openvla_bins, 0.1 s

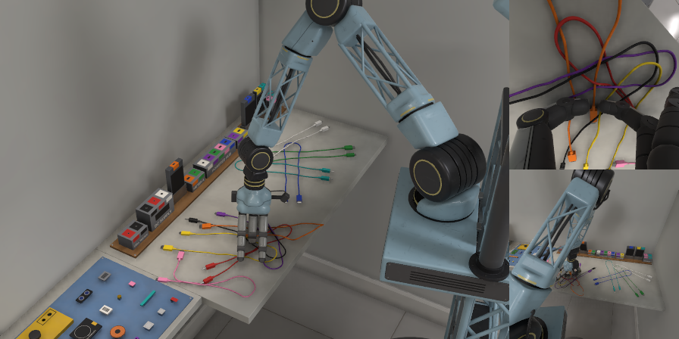R -6 198 2138, -3 87 49, -3 49 -87, 13, tips 0 -19 157, 30 124 157, 0 17 160, -30 125 156. Base. Camera 2290, -2 -79 -61

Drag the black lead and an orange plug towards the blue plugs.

128 128 128 128 128 128 15 128 130 128 128 128 128 128 126 128 128 128 128 128 128 128
